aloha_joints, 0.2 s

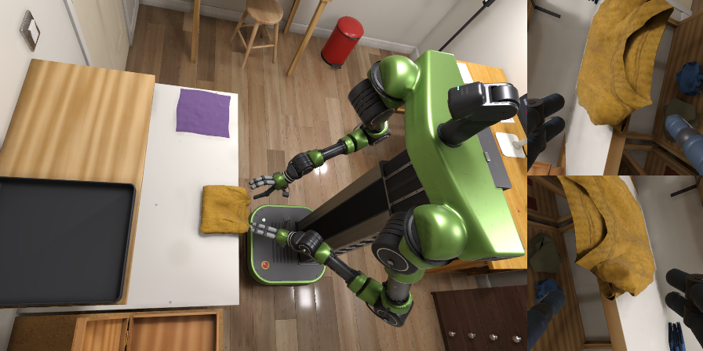R joints -24 -45 123 10 -44 7, 339 -100 829, 90 33 -28, 34 -14 93, 92, tips 0 -55 146, 12 54 147, -12 54 147. L joints -43 -41 121 -7 -45 36, 341 65 828, 91 -31 -28, -33 -14 -93, 92, tips 0 55 146, 12 -54 146, -12 -54 147. Torso joints 616. Base. Camera 629 365 2041, -24 -40 -89, -97 3 25
[-0.753, -0.721, 2.119, -0.127, -0.784, 0.622, 0.73, 0.000, 0.055, 0.146, 0.012, -0.054, 0.146, -0.012, -0.054, 0.147, -0.420, -0.780, 2.144, 0.177, -0.760, 0.115, 0.73, 0.000, -0.055, 0.146, 0.012, 0.054, 0.147, -0.012, 0.054, 0.147, 0.616, 0.000, 0.000, 0.000]

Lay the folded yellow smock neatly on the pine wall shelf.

[-0.709, -0.688, 2.148, -0.023, -0.917, 0.508, 0.73, 0.000, 0.055, 0.146, 0.012, -0.054, 0.147, -0.012, -0.054, 0.147, -0.412, -0.750, 2.176, 0.190, -0.908, 0.105, 0.74, 0.000, -0.056, 0.146, 0.012, 0.054, 0.147, -0.012, 0.054, 0.147, 0.616, 0.000, 0.000, 0.000]
